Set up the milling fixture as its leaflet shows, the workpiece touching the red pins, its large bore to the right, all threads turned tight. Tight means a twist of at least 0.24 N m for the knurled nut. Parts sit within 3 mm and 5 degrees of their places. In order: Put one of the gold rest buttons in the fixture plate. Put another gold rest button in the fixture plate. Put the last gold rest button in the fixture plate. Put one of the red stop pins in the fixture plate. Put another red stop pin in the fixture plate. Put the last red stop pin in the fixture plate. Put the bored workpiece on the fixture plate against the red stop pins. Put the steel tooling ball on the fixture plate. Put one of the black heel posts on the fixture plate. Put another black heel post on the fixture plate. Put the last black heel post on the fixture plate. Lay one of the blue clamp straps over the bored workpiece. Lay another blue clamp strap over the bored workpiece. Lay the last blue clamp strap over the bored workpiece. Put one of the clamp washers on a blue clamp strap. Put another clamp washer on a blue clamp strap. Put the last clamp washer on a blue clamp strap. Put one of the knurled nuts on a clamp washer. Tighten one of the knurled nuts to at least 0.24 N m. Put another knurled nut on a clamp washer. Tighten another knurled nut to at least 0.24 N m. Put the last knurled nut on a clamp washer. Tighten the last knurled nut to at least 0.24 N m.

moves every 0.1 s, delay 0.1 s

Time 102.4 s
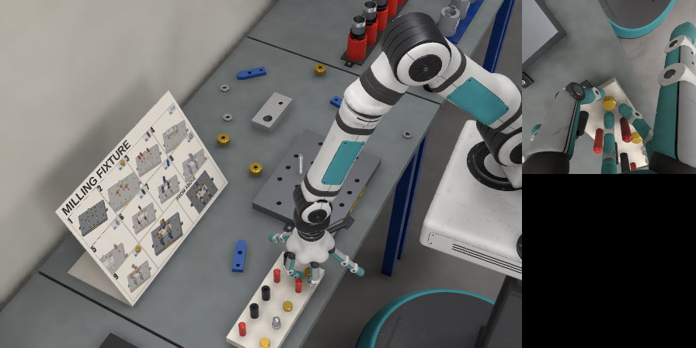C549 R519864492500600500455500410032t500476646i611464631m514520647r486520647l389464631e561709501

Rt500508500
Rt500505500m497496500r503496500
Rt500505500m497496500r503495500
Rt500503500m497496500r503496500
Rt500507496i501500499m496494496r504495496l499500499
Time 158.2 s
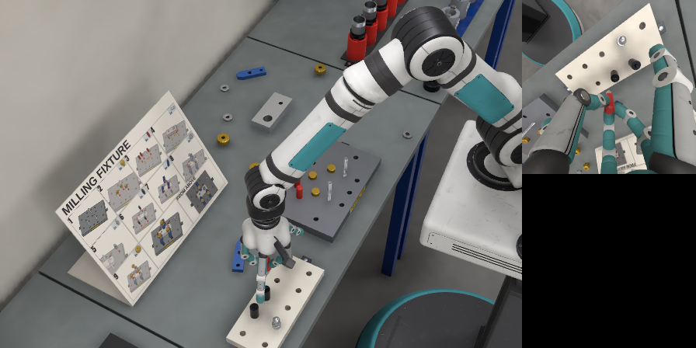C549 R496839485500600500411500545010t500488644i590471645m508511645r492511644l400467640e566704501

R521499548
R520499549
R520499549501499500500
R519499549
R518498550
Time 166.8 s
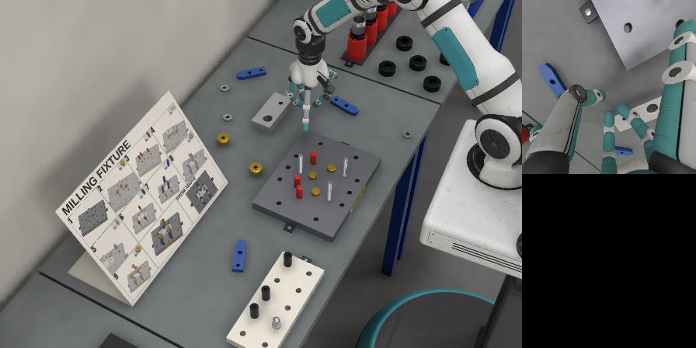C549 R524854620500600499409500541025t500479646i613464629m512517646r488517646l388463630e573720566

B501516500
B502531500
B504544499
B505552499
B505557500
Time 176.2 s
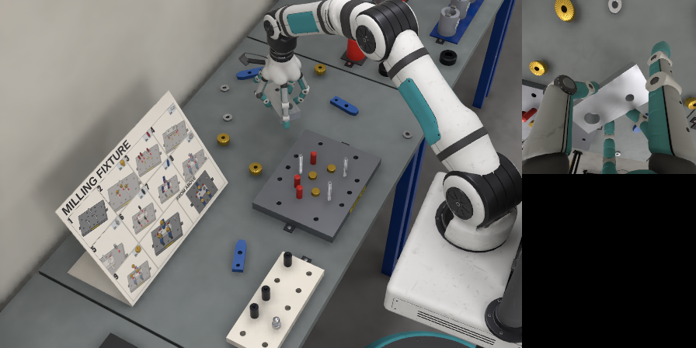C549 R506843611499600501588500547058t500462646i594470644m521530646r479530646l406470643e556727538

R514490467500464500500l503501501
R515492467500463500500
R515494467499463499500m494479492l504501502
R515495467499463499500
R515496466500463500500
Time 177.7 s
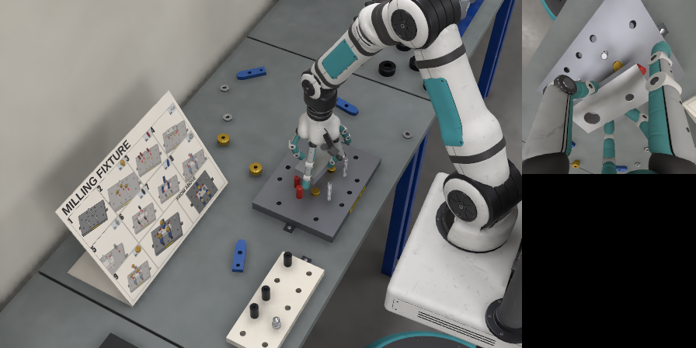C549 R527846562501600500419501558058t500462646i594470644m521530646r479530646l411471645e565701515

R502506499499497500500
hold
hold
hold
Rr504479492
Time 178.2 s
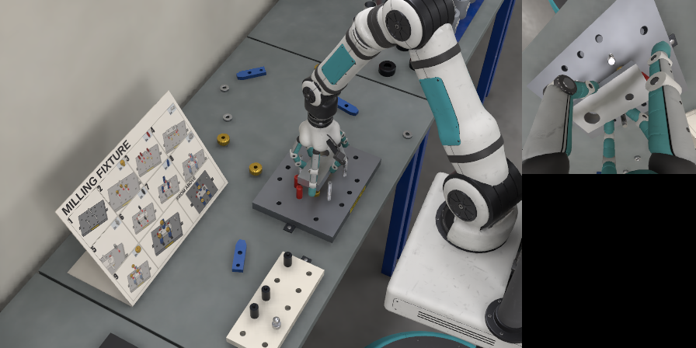C549 R528849561501600499414501550058t500462646i594470644m521529646r479529646l411471645e564703517

hold
R501499501
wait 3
Rm497479492r503479492
hold
hold
R500499500
R500500502
R500502502
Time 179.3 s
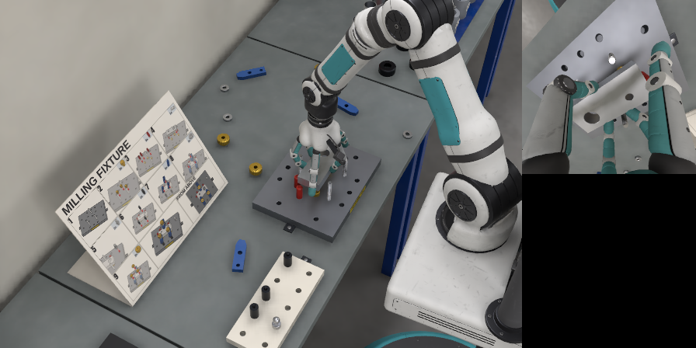C549 R528850561501600499414501551058t500461646i594470644m521529646r478529646l411471645e564703517

R501503501
R501503500
R501503499
R501504499
R501504499
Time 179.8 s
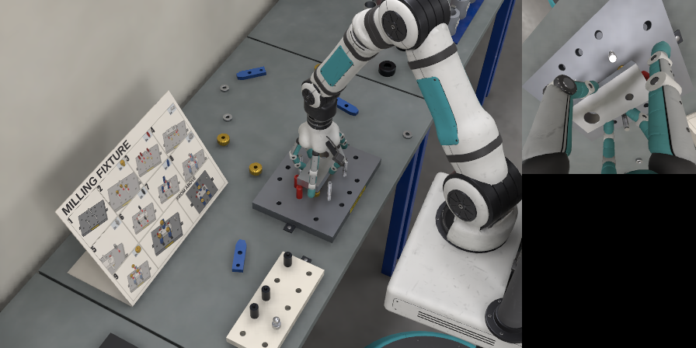C549 R527852562501600499414501551058t500461646i594470644m521529646r478529646l411471645e563705519

R501503500
R501503500m498479492r502479492
R501503500
R501504499
R500503499
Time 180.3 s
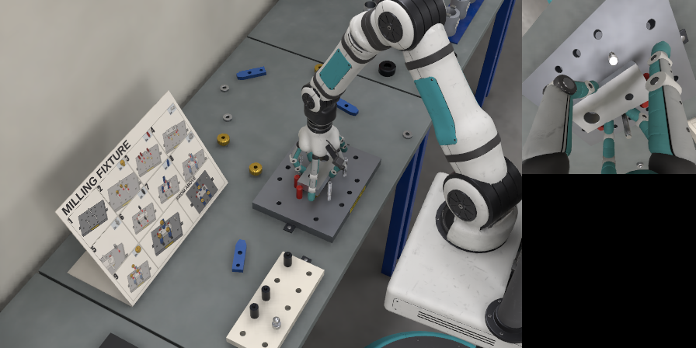C549 R528856562501600499414501551058t500461646i594470644m521529646r478529646l411471645e561707521

R499501498
R499499498
R499499499
R499500500
R499501500t500527488m499480493r502480493
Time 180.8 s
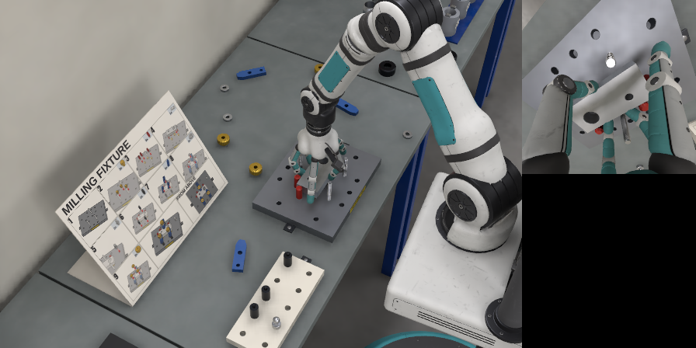C549 R527857562501600499414501550058t500461646i594470644m521529646r478529646l411471645e560708521

hold
R500500500
hold
hold
R501498500
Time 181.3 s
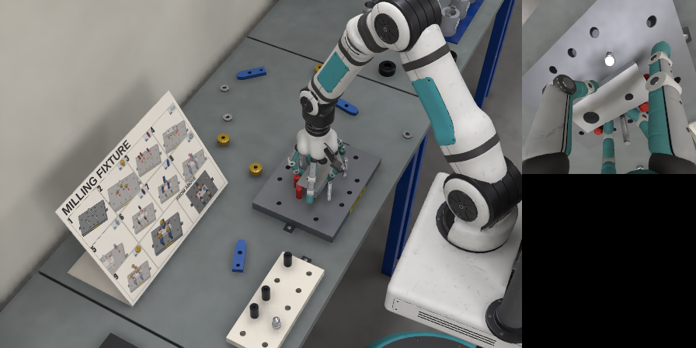C549 R527858562501600499414501550058t500461646i594470644m521528646r478528646l411471645e560708522

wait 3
R500500499t500523490i504498497m499483494r502483494
Rt500510497i502499499m499493498r501493498
Rt500499500i501500500m500501500r500501500
Rm501501500
Rr499501500
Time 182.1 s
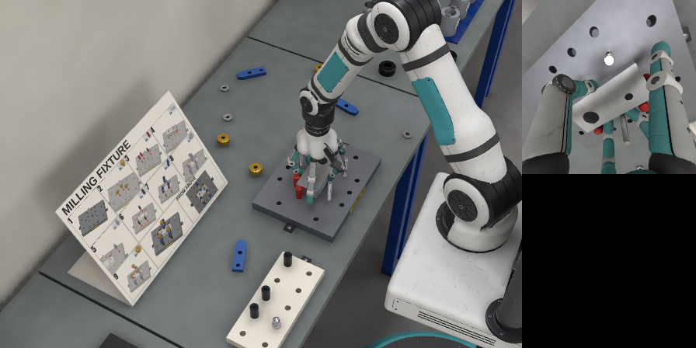C549 R526858562501600499414501550059t500459647i595469644m521529646r478529646l411471645e560708522

Rt500500499m502501500
Rt500499500i504498497m503503500r497503500l494498497
R501499500t500496500m505505500r496505500
Rt500496500m503504500
Rt500497500i503499499l496499498
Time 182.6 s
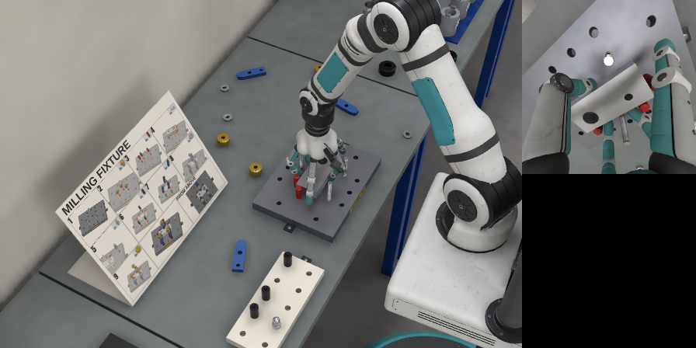C549 R526858562501600499414501550068t500456647i597468641m525533646r475533646l406470643e560708522

Rt500501500i509497494l490497493
Ri510497492m501501500l488496491
Ri509497492l488496491
Rr500501500l491497493
Ri507498494l493498494
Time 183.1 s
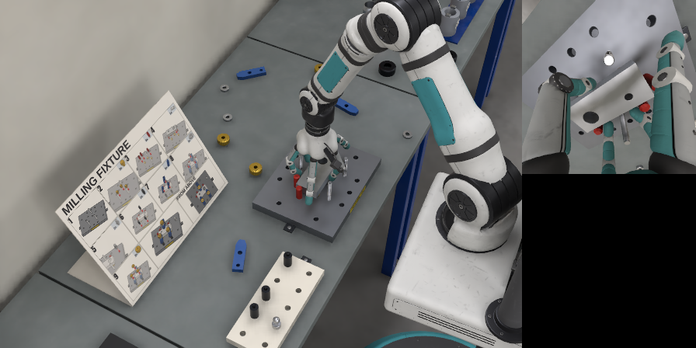C549 R526858562501600499414501551072t500456646i605466636m526535646r474535646l394466634e560708522

Rl495498496
R501495499i506498495
R501489498501500500500t500501500i505498495
R500477496t500504500m498498500r502497500
R499465491t500508500m496495500r504494500
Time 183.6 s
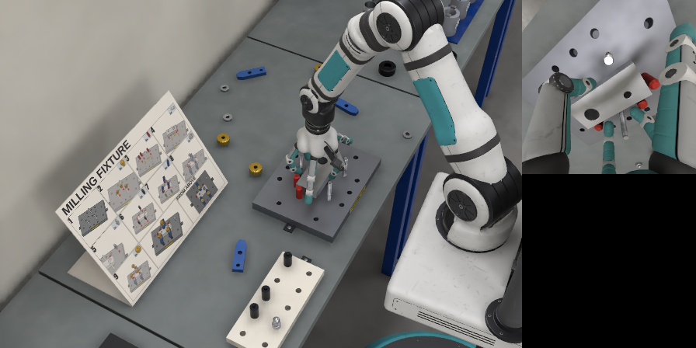C549 R526855562501600500414501551072t500456646i611464631m526535646r474536646l387463629e561707520

R495464477t500510500m494492500r506492500
R491473461500499501500t500511500m494492500r507491500
R489485451t500511500m493491500r507491500
R488493448t500510500m493491500r507491500
R488498447t500505500m494492500r504495500
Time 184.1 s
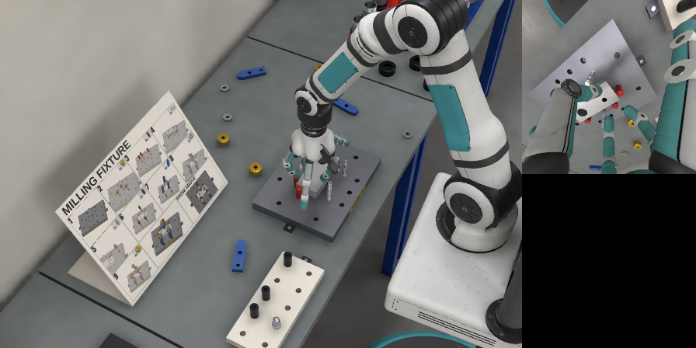C549 R521841541500600501413500550041t500473647i613463629m517524646r483524646l387463629e566695502

R488499447t500504500m498497500r503496500
R488499447t500501500r500499500
R488500446499499500500t500507497i498501502m498497498r503496498l501501501
R488500446t500501500i501500500m499499500r501499500l500500499
R488500447t500503499i499500501m498498499r502498499l500501500
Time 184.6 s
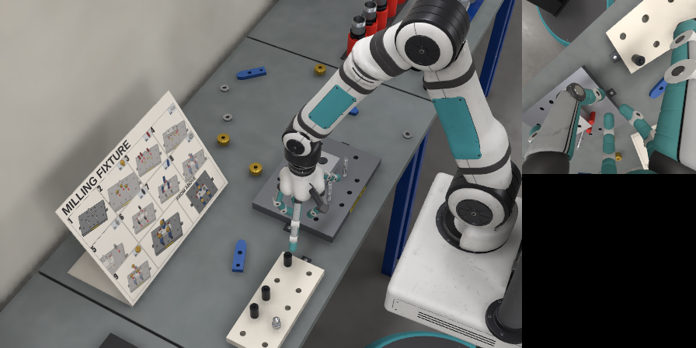C549 R514841515501600501413500549030t500479645i612463630m514520646r486519646l388464630e565693492

R487499447t500505498i495502504m497496498r503496498l504501503
R487499447t500498501i499500500m500500501r500500501l499500499
R488500447i504499497l499499499
R488500447i504499496
R488500447i504499496
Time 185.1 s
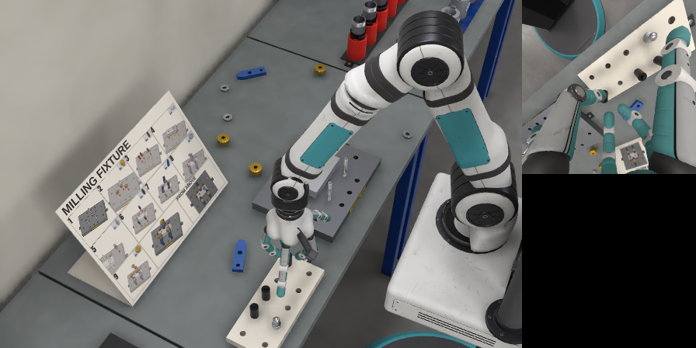C549 R507841486501600501413500549029t500478646i610464632m513519646r487518646l388464630e562692480

R487500447i502499498
R488507450499499500500
R489516454
R493523469
R497525485
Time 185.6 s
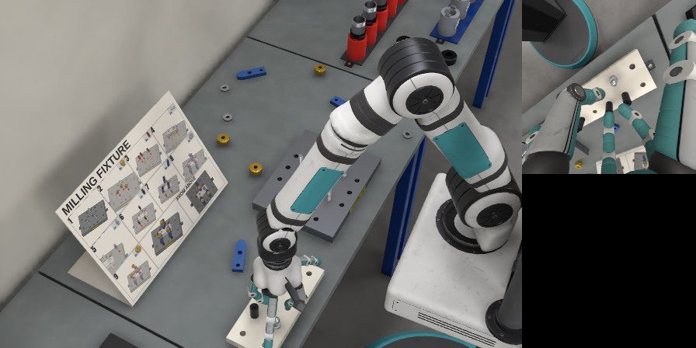C549 R500845459501600501412500548031t500477647i613463629m514519647r486519647l387463629e555696469

R499519496
R500511500
R501504501
hold
hold
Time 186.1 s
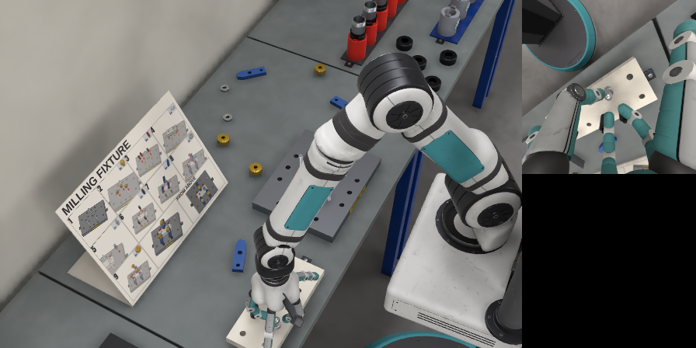C549 R499853457501600500412500548031t500477647i613463629m514519647r486519647l387463629e548701466

R501504501
R501509501499500501500
R501516502
R501520502
R501518502
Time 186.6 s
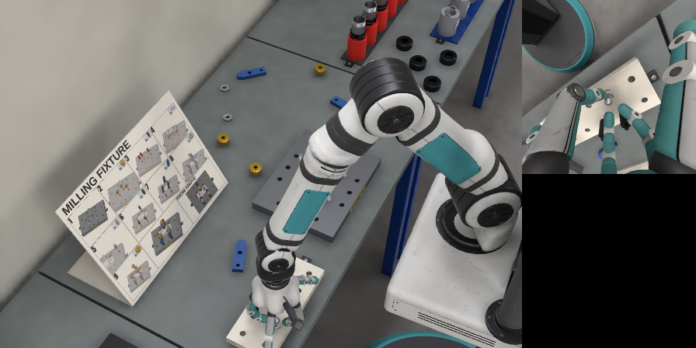C549 R499858458500600499413500548031t500477647i613463629m514519647r486519647l387463629e544703466

R501513501
R501508500
R501504500
hold
hold
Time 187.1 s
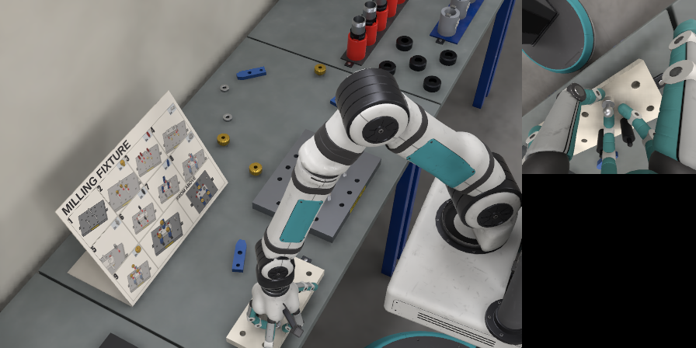C549 R499864458500600499412500548031t500477647i613463629m514519647r486519647l387463629e539708465

Rt500502500m499499500r501499500
Rt500505500m497496500r503496500
Rt500505500
Rt500505500m497496500r503496500
Rt500505500m497496500r503495500
Rt500505500m497496500r503496500
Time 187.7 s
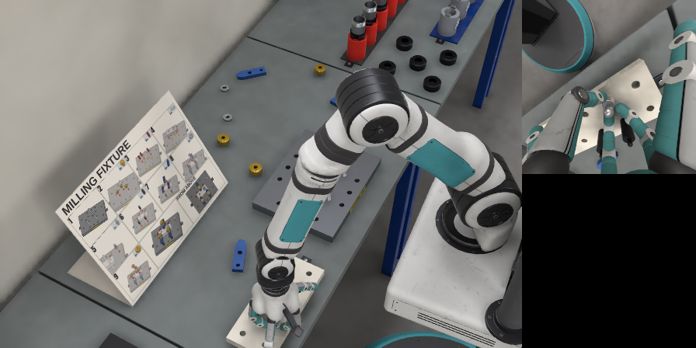C549 R499864458500600499412500548021t500482647i613463629m511515647r489515647l387463629e539708465

Rt500503498m499498498r502498498
Rt500510494i496501503m495494495r505493495l504502504
Rt500516490i494502505m492489492r508489491l506502505
Rt500516490i494502505m492489492r508488491l506502505
Rt500518488i494502505m491487491r510486490l506502505
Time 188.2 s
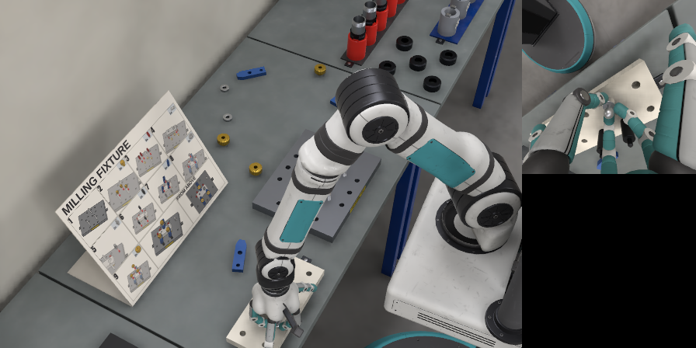C549 R499864458500600499412500548015t500485646i609464633m509512645r491513646l391465632e539708465

Rt500513491i494502505m494491494r507490493l506502505
Rt500513492i494502505l506502505
Rt500514492i494502504m493491494r507489493l506502504
Ri494502504l506502504
R502499501t500514491i494502504l506502504
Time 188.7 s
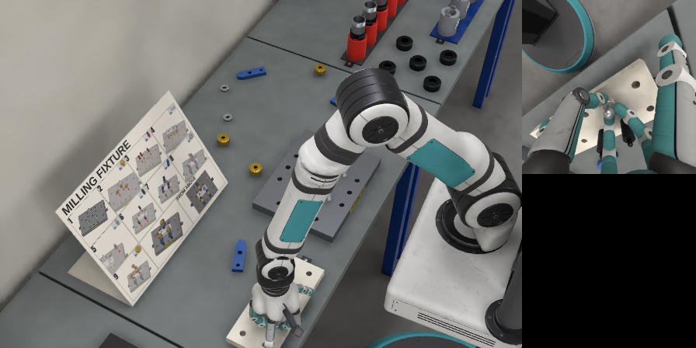C549 R499864458500600499412500548014t500485646i600467639m509512645r491513646l400467639e539708465

Ri494503504l507502504
Ri495502503
hold
Ri498501501r507488492l504501502
hold
R501496501t500514492i498501501l503501502
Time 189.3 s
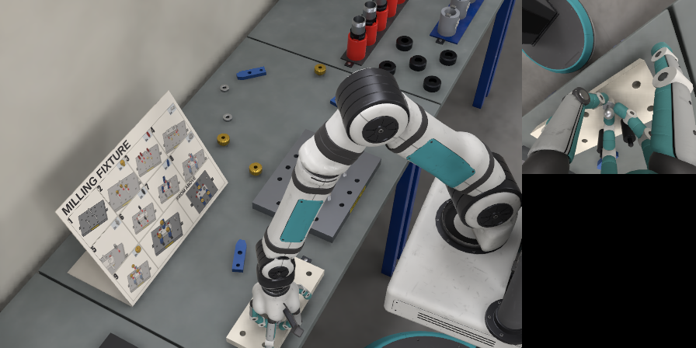C549 R499864458500600499412500548014t500485645i593470644m509512645r491513646l408470644e539708465

R501491501
R501484501
R502476501500501500500
R502466505500502500500i498500501l499500499
R502456511500504500500t500515491m492490493r507487492
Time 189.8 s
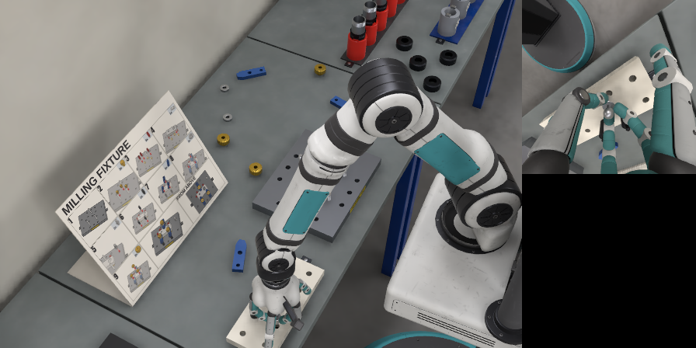C549 R499856458500600499413500549014t500485645i591471644m509512645r491513646l410471645e544703466

R503453520500505500500t500518489m491488491r509486490l499500499
R503457530500505500500t500520487i499500500m490487490r510484488l501500500
R505464538501505499500t500521486m490486489
R505470544501505499500r511483488
R506477548500505500500
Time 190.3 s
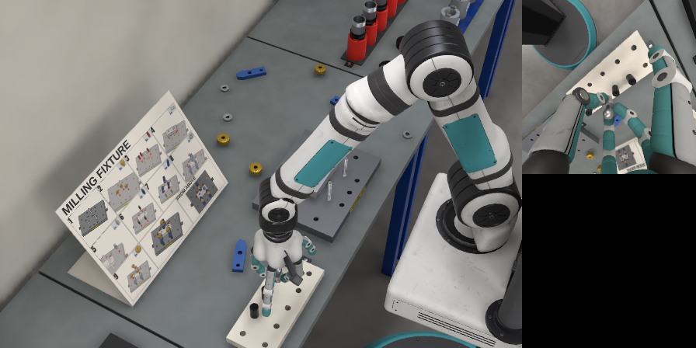C549 R501834473500600500418500557014t500485645i589471645m508512645r491512645l411471645e563692474

R507483551500505500500
R508488552501505500500
R509491552501505500500
R510494553501505499500
R510497554501505499500
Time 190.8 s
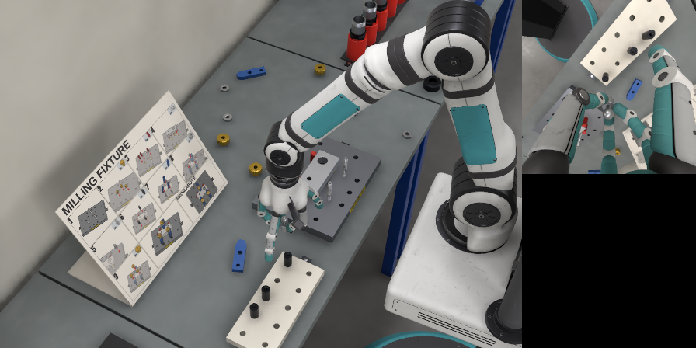C549 R505826500500600499423500564014t500485645i589471645m508512645r491512645l411471645e572689482

R511499554501505500500
R511500554501505500500
R512500553501505500500
R512500553501505500500
R514500553501505500500
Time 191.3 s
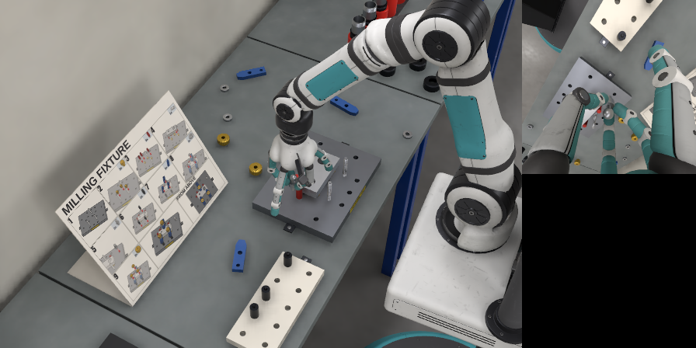C549 R511826529500600499430501571014t500485645i589471645m508512645r491512645l411471645e572690491

R514500553501505500500
R515501553501505500500
R515502552501505500500
R516504551501505500500
R516507551501505499500m490487490r510483487
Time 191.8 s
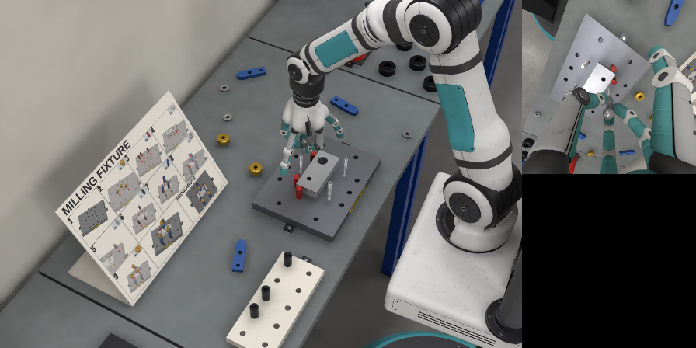C549 R519827557499600499437500578014t500485645i589471645m508512645r491512645l411471645e571694503

R517511550501505499500
R517516548501504500500
R516522545501505500500
R515529541501505500500
R513536533501505500500
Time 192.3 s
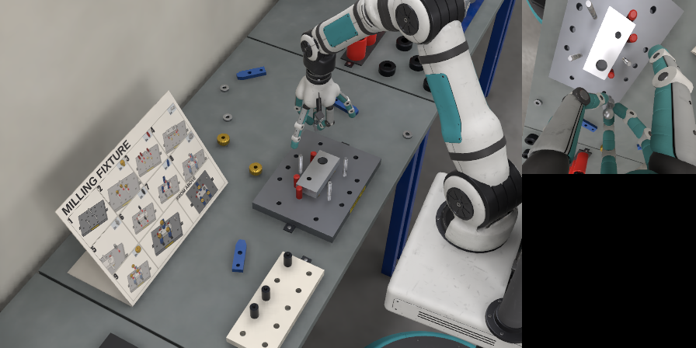C549 R528836583500600499444501583014t500485645i589471645m508512645r491512645l411471645e569702519

R510542524501505500500
R506541514501504500500
R503534506501503501500
R501522500
R500511499500501500500
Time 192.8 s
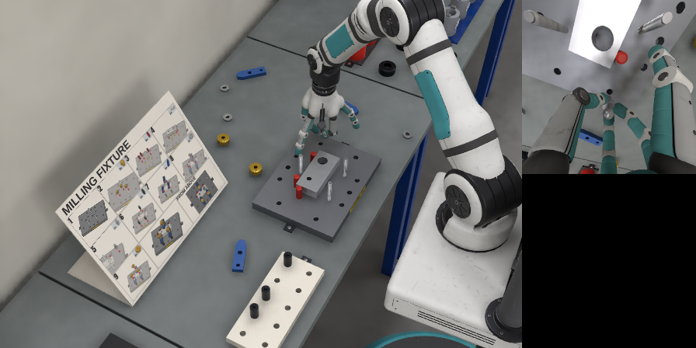C549 R532856593500600500450500587014t500485645i589471645m508512645r491512645l411471645e565716534

R500504499t500518488i499501500m492489492r509485489
R500501499t500514492m494492495r507488492l501501500
hold
hold
Rl499500500
